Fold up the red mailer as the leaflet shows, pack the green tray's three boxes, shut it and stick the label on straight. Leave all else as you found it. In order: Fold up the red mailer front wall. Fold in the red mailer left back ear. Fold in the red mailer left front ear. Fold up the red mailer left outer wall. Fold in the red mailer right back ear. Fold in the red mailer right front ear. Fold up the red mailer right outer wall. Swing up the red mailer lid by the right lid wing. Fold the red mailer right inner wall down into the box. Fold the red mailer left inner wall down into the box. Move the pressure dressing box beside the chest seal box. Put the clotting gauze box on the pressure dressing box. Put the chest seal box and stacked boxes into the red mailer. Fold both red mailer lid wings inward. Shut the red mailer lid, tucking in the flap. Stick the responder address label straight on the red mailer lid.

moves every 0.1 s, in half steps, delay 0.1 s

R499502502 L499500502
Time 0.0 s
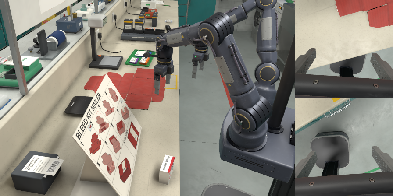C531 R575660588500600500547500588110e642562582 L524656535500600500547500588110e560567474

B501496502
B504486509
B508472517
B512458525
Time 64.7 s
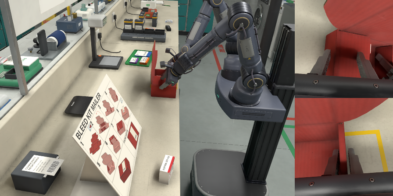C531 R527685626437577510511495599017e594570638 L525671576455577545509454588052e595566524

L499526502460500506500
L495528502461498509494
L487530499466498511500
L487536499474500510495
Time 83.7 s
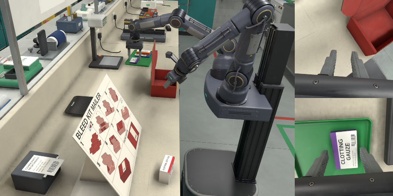C531 R485686694500600500401500517062e550603658 L530658547466581548568486572029e611559518

hold
R500498500
R500498500500500500497
hold
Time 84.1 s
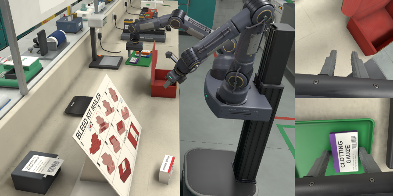C531 R484687694500600500401500516059e550604659 L530658547466581548568486572029e611559518

R503498499500500500497
hold
R502498501502500501497
hold
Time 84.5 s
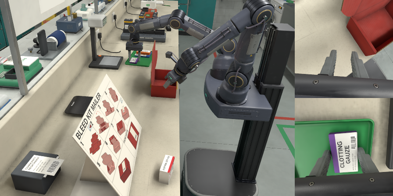C531 R484688694500600500401500516053e550604659 L530658547466581548568486572029e611559518

R503498499499500502497
hold
hold
hold
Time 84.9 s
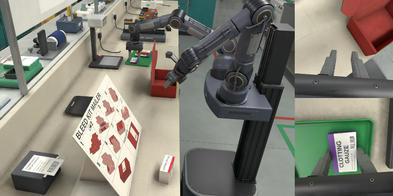C531 R484687694500600500401500516049e550604658 L530658547466581548568486572029e611559518

hold
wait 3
R504464502
R504434506500504500500
R510442518500526500500
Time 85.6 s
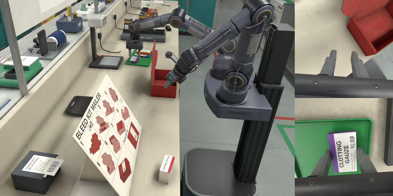C531 R484683694500600500401500516049e551602658 L530658547466581548568486572029e611559518

R516472532500548500500
R522488543500560500500
R523496546500564500500
R523498546500564500500e497510512
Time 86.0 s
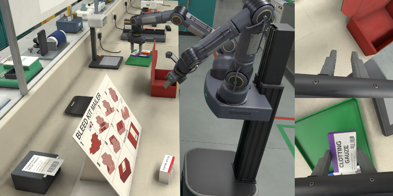C531 R488677701500600500413500549049e553599661 L530658547466581548568486572029e611559518

R524498548500566500500
R523498546500564500500
R523498546500564500500
R525498546500564500500
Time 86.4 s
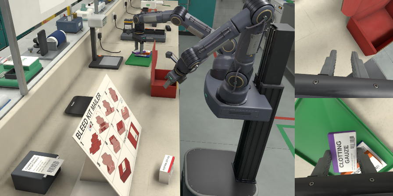C531 R492677711500600500446500584049e553600664 L530658547466581548568486572029e611559518

R525496546500564500500
R525496546500566500500
R523500546500564500500e498516519
R521506540500558500500e496518518
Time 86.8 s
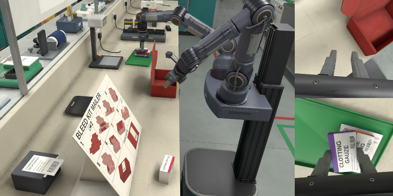C531 R497677721500600500492500600049e553602668 L530657547466581548568486572029e611559518

R517512534500548500500e499518517
R512516521500530500500e497516512
R506514507
R503508499
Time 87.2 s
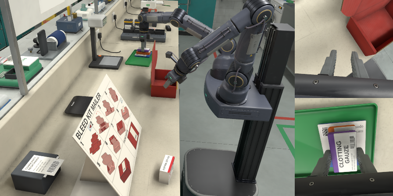C531 R500680728500600500521500598049e553605672 L530657547466581548568486572029e611559518

hold
hold
R503500499500500500515
hold
hold
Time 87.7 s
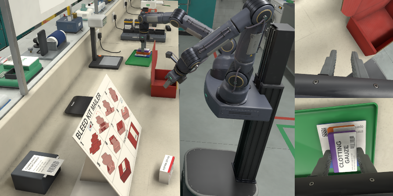C531 R500680728500600500521500598049e553606672 L530658547466581548568486572029e610559518

hold
hold
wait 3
R503480499
R505448498
